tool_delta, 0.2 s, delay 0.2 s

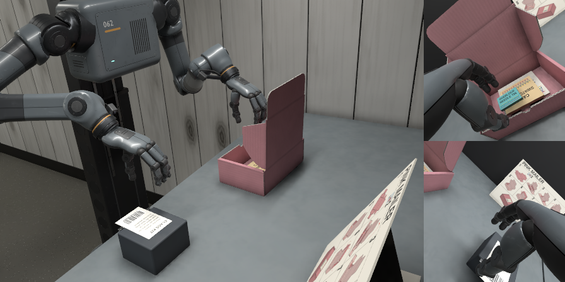R -194 469 829, 15 99 -5, 92 -16 -36, 78, tips 17 -1 124, 28 94 125, 6 94 125, -17 94 121. L 74 476 1145, 6 99 -14, -80 13 59, 55, tips 17 -11 124, 27 -83 125, 6 -83 124, -16 -83 121. Base. Camera 627, -4 43 90, 100 8 0

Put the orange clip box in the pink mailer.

R500500500500500500501t500500500i500500500m500500500r500500500 L489501502500500502508t500505500i500496500m500496500r500495500 B500500500
